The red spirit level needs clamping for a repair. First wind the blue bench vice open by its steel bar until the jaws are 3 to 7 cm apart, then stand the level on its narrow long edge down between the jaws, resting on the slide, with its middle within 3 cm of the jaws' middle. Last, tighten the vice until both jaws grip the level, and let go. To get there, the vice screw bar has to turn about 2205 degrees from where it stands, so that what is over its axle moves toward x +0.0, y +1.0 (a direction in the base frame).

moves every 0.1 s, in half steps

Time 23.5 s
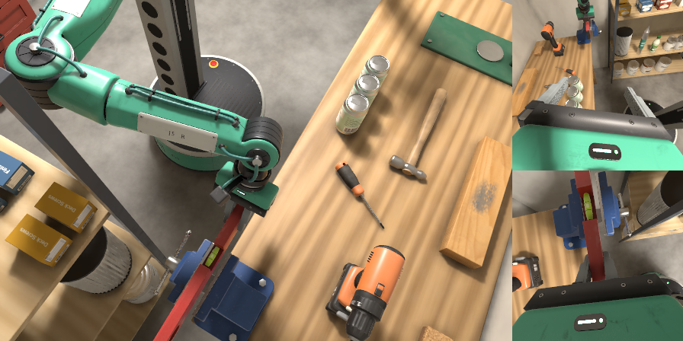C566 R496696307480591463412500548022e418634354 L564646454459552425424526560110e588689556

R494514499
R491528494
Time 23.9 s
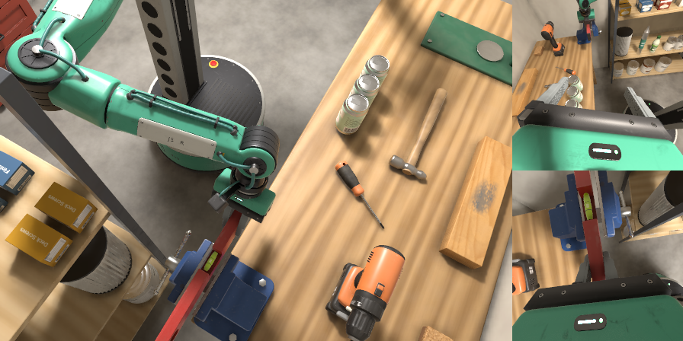C566 R494702306480591463412500548022e418636354 L564646454459552425424526560110e588689556

R489544482
R486544484e512504498
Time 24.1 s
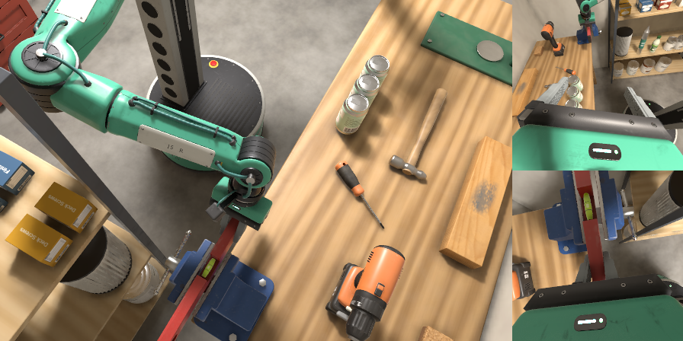C566 R493707303480591463412500548022e419637353 L564646454459552425424526560110e588689556

R486546484e517504497
R488538486e515504496
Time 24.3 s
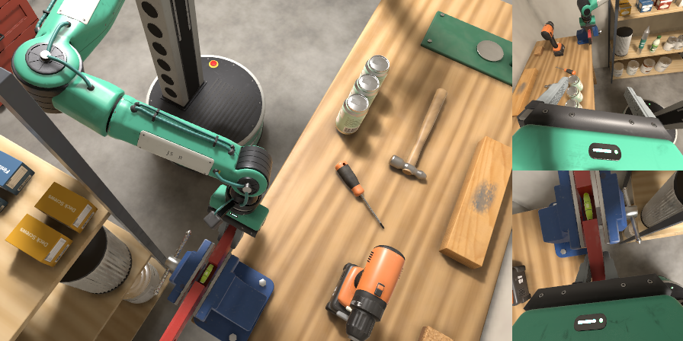C566 R492713301480591463412500548022e420637353 L564646454459552425424526560110e588689556

R491528490
R495514495
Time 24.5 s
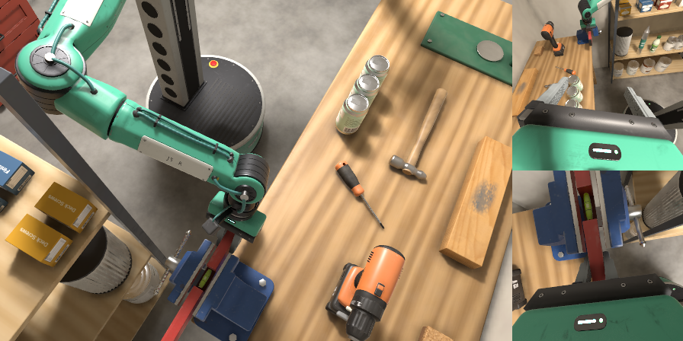C566 R491717300480591463412500548022e420638353 L564646454459552425424526560110e588689556

R496506499
R498500502
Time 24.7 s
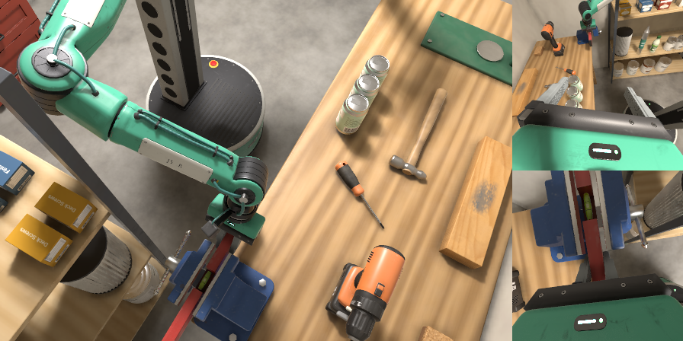C566 R491718299480591463413500548022e421638353 L564646454459552425424526560110e588689556

R498498502
hold
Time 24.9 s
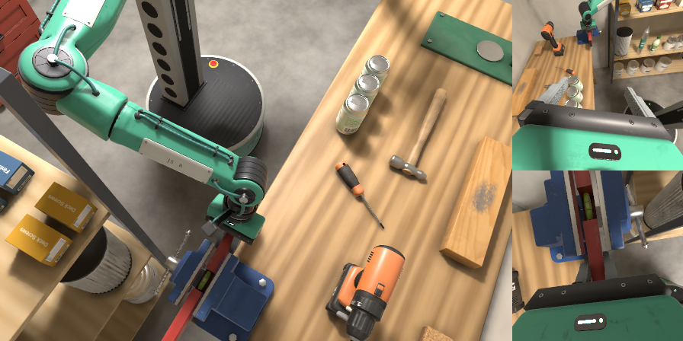C566 R491718299480590463413500548022e421638353 L564646454459552425424526560110e588689556

hold
hold
R500498502500498500528
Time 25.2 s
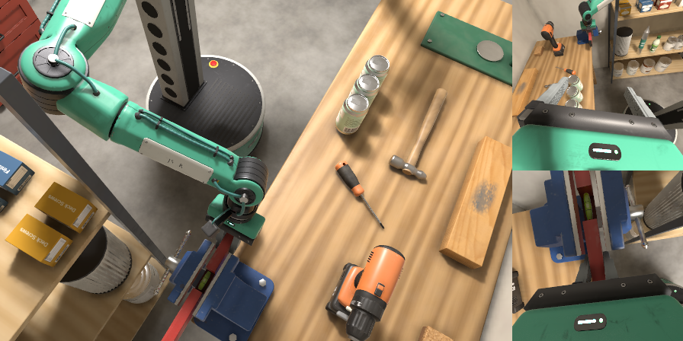C566 R491718299479590462413500548022e421638353 L564646454459552425424526560110e588689556

hold
hold
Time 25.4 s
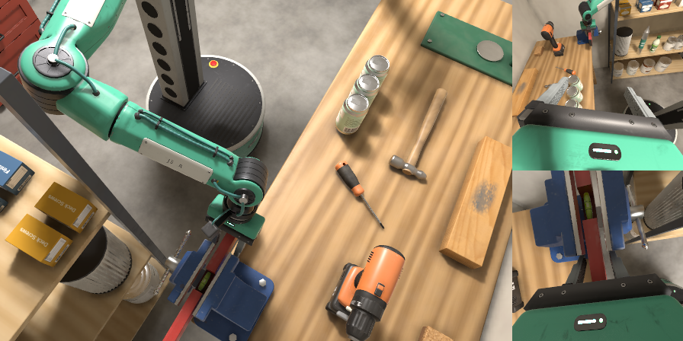C566 R491718299480590463412500548050e421638353 L564646454459552425424526560110e588689556

hold
R502482511
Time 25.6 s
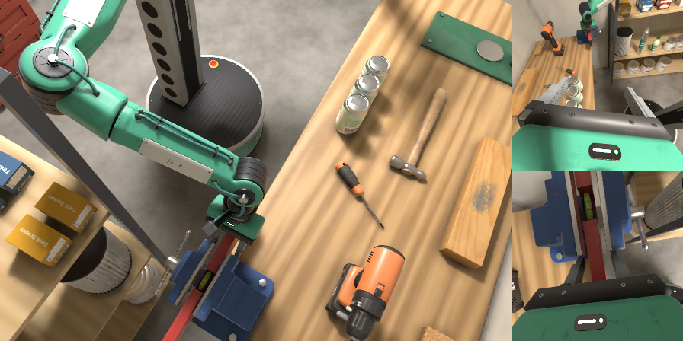C566 R491718299480590463412500548050e421638353 L564646454459552425424526560110e588689556

R507454521
R513426531
